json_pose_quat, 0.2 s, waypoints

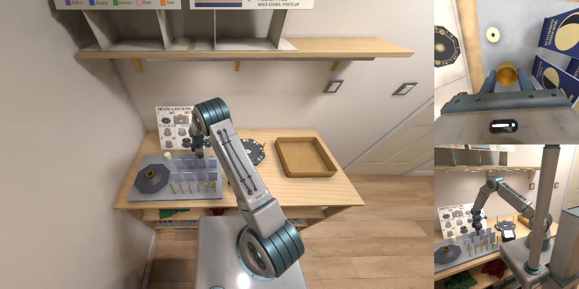R 564 254 49, -1 0 -100, -99 -16 1, 45. Base. Head -1 49. Camera 3 150 811, 66 -1 -75, -1 -100 0
{"arm": {"position": [0.564, 0.254, 0.049], "rotation": [0.004, 0.762, -0.648, -0.002], "gripper": 0.045}, "base": [0.000, 0.000, 0.000], "head": [-0.010, 0.850]}

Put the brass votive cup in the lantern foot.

{"arm": {"position": [0.564, 0.242, 0.093], "rotation": [0.004, 0.765, -0.644, -0.002], "gripper": 0.035}, "head": [-0.010, 0.849]}
